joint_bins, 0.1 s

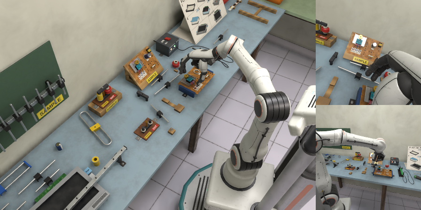R joints 65 -8 113 24 64 -67, 396 -356 145, 16 20 -97, 87 -49 4, 88, tips 22 13 177, 33 125 178, 9 121 178, -14 57 94, -30 55 85. Torso joints 270. Base. Camera 248 737 1257, 18 -60 -78, -96 -29 1

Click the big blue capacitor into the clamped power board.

115 121 135 127 113 151 132 128 130 128 128 125 128 128 125 128 128 128 128 128 128 128 128 128 128 128
